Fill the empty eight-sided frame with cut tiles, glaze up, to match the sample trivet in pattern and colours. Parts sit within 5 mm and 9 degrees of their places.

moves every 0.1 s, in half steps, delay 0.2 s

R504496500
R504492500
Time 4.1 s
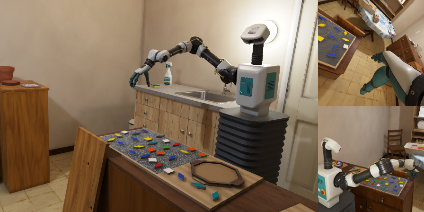C513 R477558663500600500417500444096t515488623i521606624m504606625r487607622l472604602e566487712

R504480500e500488500
R504466500e501470498
R504454500499500502500e501454494
R505446498e501444489
R505442498e502442487
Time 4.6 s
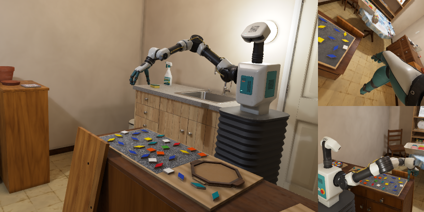C513 R477552664500600500417500444096t515488623i521606624m504606625r487607622l472604602e567481711

R504450500e500448487
R503454499e498452490
R503458499e497454492
R503454499e499454493
R504456500e499454493
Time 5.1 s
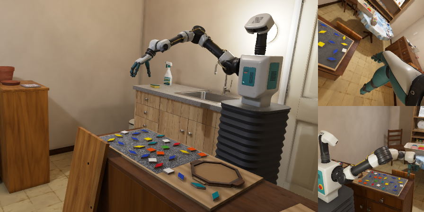C513 R477539664500600499417499444096t515488623i521606624m504606625r487607622l472604602e568466707

R505454498e499454493
R503454499e499454493
R503456499e496456494
R503454499e498456495
R505456498e497458496
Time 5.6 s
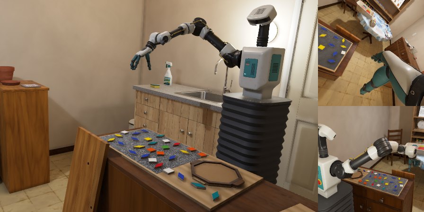C513 R477528664500600500417500444096t515488623i521606624m504606625r487607622l472604602e568453705

R505458498e497460496
R504462500e496460498
R503470499e494466499
R503484499e492482498
hold
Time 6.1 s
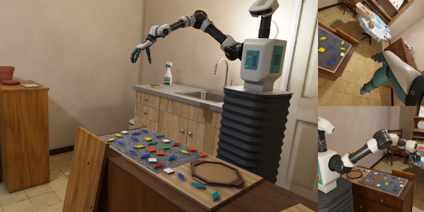C513 R476518664500600500417499444096t515488623i521606624m504606625r487607622l472604602e567442704

hold
hold
hold
hold
hold
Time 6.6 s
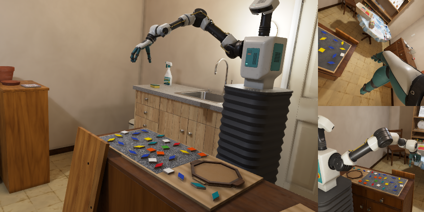C513 R476518664500600500417500444096t515488623i521606624m504606625r487607622l472604602e567441704

B501500504
B502500511
B503499519
B505499527
B507499534
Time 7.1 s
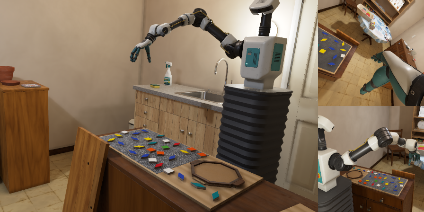C513 R475518658500600499419499442096t515488623i521606624m504606625r487607622l472604602e564441701

B508499541
B509499547
R505496498 B510499553
B511499558
B512499564
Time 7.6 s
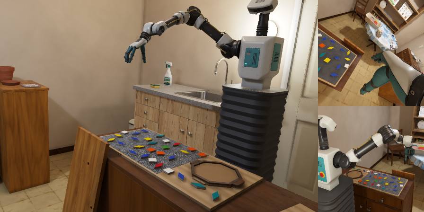C513 R469518626500600499429500429096t515488623i521606624m504606625r487607622l472604602e551441683

B513499569
B514499573
B515498576
B515498578
B515499580
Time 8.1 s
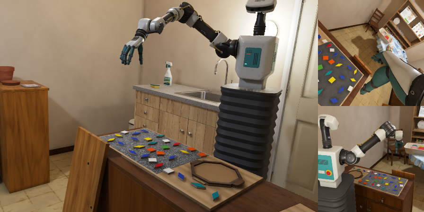C513 R472518574500600499451499413096t515488623i521606624m504606625r487607622l472604602e535441651

B515499583
R506496501502500501500 B515499582
B516499583
B516499581
B515498579
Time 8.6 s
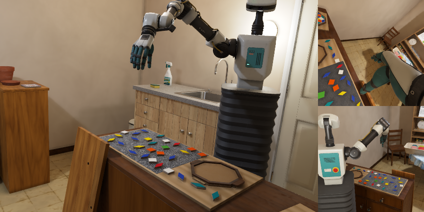C513 R493518516500600500480500402096t515488623i521606624m504606625r487607622l472604602e529441608

B514498577
B514499575
B514499572
B513499567
B512499563
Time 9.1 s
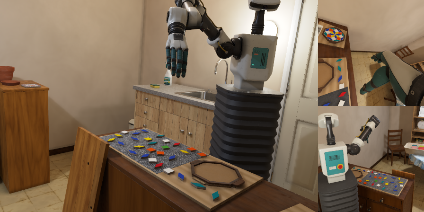C513 R527518471500600500509500400096t515488623i521606624m504606625r487607622l472604602e535441569

R503496504 B511499556
B510499551
B508499545
B507499539
B506499532
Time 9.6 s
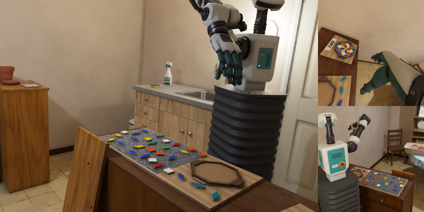C513 R559518445500600500530500405096t515488623i521606624m504606625r487607622l472604602e546441543

B504499524
B503499516
B502500509
hold
hold
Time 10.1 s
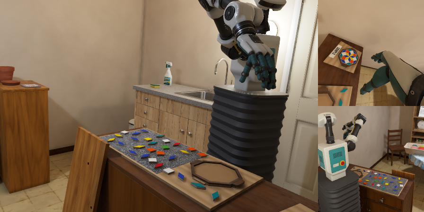C513 R573518436500600500538500407096t515488623i521606624m504606625r487607622l472604602e552441533

hold
hold
hold
hold
Rm500499500
Ri498500500m500488501r500494501l500499500
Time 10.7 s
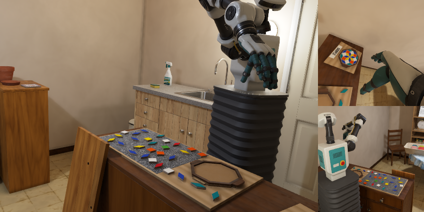C513 R574518437500600500538500407096t515488623i521606624m504606625r487607622l472604602e552441533

Ri496500500m500457488r500467498l502482507
Ri495500500m502442464r502439474l505451500
Rm502458455r502446453l507438474
Ri498500500m502482467r504471452l505458454
Rm501496486r502494474l503487462
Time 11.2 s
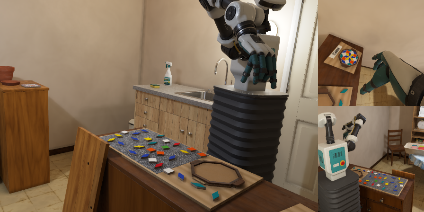C513 R574518437500600500538500407073t515488623i516605624m505548592r489546596l475553601e552441533

Rm500498493r500499492l501500483
Rr500500495l501500494
Rm500500497l500500496
R497496505r500500498l500500498
R491496504r500501499l500500499
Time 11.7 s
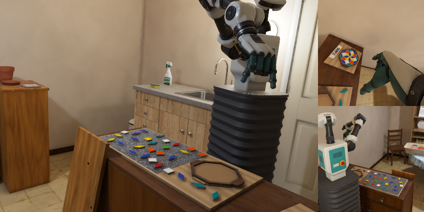C513 R574518437500600500538500407072t515488623i515606624m506543575r490540567l479539561e552441533

R480498504497498501500
R471498504
R462498505497498501500
R454500506497498501500
R449504508497498501500
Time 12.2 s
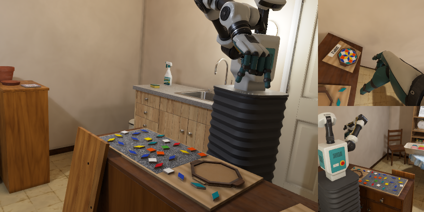C513 R567518437499600499539499408072t515488623i515606624m506544575r490540566l479539560e547445535

R444510510496498503500
R438516512496496503500
R434522512
R433530514499496502500
R436538517498496504500
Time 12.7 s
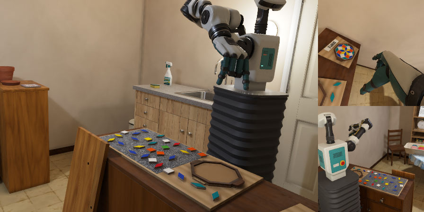C513 R551522438499600496541497409072t515488623i515606624m506544575r490540566l479539560e535456540

R439548519498494504500
R445556520501494503500
R451566522502494501500
R462574523502492501500e476600513
R471582523504492502500e485602513
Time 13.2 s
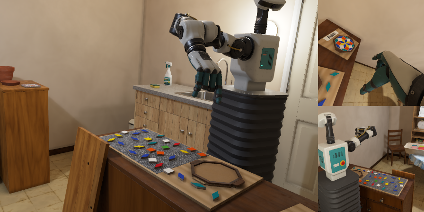C513 R535536442497600496546497411072t515488623i515606624m506544575r490540566l479539560e525477545

R481586524504492502500e494598504
R495592524504490500500e502604501
R507590521505488498500
R519596521507488499500
R530588515505486498500
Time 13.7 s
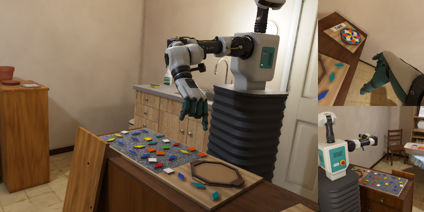C513 R531560447498600499553500415072t515488623i515606624m506544575r490540566l479539560e524503546

R538584512503488499500
R545580509503490499500
R547572503501490498500
R549566500500492500500
R548560497498494499500
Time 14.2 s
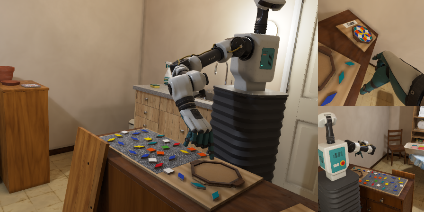C513 R540583449500600503562502422072t515488623i515606624m506544575r490540566l479539560e532525545

R547552496498496499500
R545544495497496501500
R540536495
R535528497497498501500
R528520498
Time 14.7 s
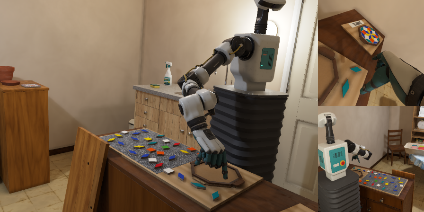C513 R552597448500600502565501424072t515488623i515606624m506544575r490540566l479539560e542538543

R518512500498498499500
R510504503
hold
hold
hold
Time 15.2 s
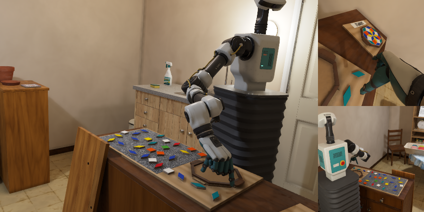C513 R556601447500600500566500425072t515488623i515606624m506544575r490540566l479539560e546541542

hold
hold
R504494502
R503492504
hold
R503496504
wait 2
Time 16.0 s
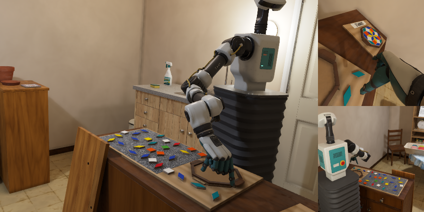C513 R556600447500600500566500425072t515488623i515606624m506544575r490540566l479539560e545541543

Rt500505501i500495501
Rt500512502i500489502
Rt500513501i500487501
Rt500511498i500487494
Rt500510492i500489489
Rt500511485i501488483
Rt501510485i501489488
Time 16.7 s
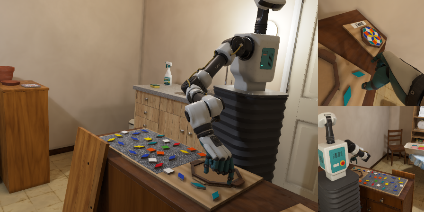C513 R556600447500600500566500425047t515504624i515587622m506544575r490540566l479539560e545541543

Rt501512490i501490494
Rt499503497i499500500
Rt500510496i501494497m500500497r500500498l500500498
Rt501504499i501497500m500500499r500499500l501500500
Ri500497500m500500501
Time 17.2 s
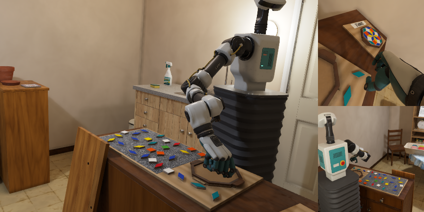C513 R556600447500600500566500425026t516518608i516574608m506544574r490540566l479539560e545541543

Rt501500500i500497500m500500501r500500501l500500501
Rt500508497i501490496m500500498r500501498l500500498
R501502503t499500500i500501500m500500501r500501500l500501500
R503532504t500498501m500500501l500500501
R504566504499502502500r500500501l500500501
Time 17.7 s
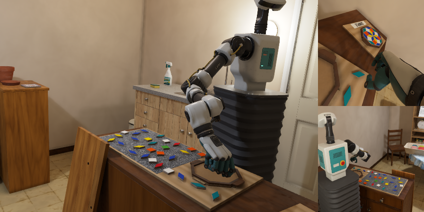C513 R556600447500600500566500425013t517527605i518565605m506544573r490540565l479539558e545541543

R504586504
R504580502497500501500
R504554502
R503526504
R503506504
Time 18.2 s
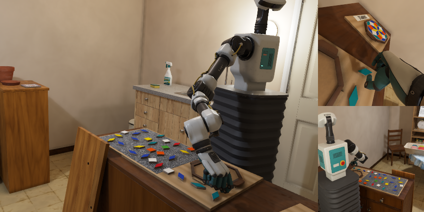C513 R557618448500600500566500425019t517523606i517571607m506544574r490540566l479539559e555546539

hold
hold
hold
R501496503
hold
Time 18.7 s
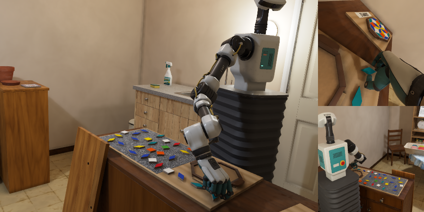C513 R557620448500600499566500425019t517523606i517571607m506544574r490540566l479539559e556547539

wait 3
R502504505t500505500i500495500
R502512510
Ri500495500
Ri500495500
Rt500501500i500495500
Rt500499500i500499500
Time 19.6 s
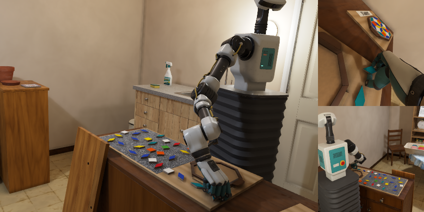C513 R557623449500600499566500425012t517528607i517565608m506544574r490540566l479539559e557547539

Rt500500499i500499499m500500499
Rt501503498i501497498m500500497r500500497l500500498
Rt501505497i501495497l501500497
R503492504t500504499m500500497r500500497
R503480504t500505499i501493498m500500497r500500497l501501497
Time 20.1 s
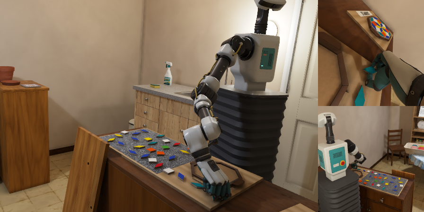C513 R557623449500600499566500425010t518529606i518564607m506544572r490540564l479539558e557547539

R503466504m500500497r500500497
R504452506m500500497r500500497l500500498
R509448513m500500497r500500497l500500498
R525460530
R541482552m500500497r500501497l500501498
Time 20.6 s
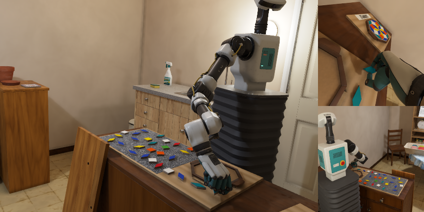C513 R557614450500600499566500425010t518529607i518563608m506544567r491540560l479540554e551546544

R562494578
R576496594
R582498601t500505497m500501498r499501499l500501499
R578498595501502498500
R566502578
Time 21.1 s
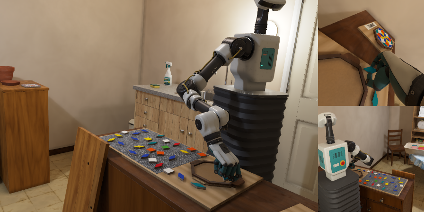C513 R573612469499600499566500425010t518529607i518563608m506544564r490541557l479541552e540547563

R549508558r500502499
R533516537
R519518521
R509512509
R504508504
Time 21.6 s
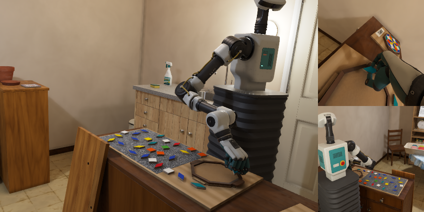C513 R584615483500600499565500424010t518529607i518564608m506545563r490543556l478542551e542552574

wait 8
R503498499
hold
R503498499
R503498499
hold
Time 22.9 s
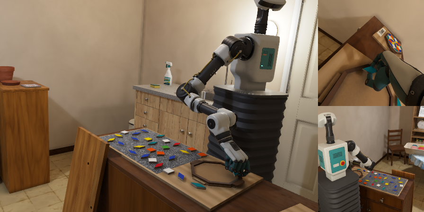C513 R585617483500600500565500424010t518529607i518564608m506545563r490543556l478542551e543553575

hold
R502500501500498500500
R500504500
R501508498500498500500
R503508499
Rt499505498i501492496
R502500501
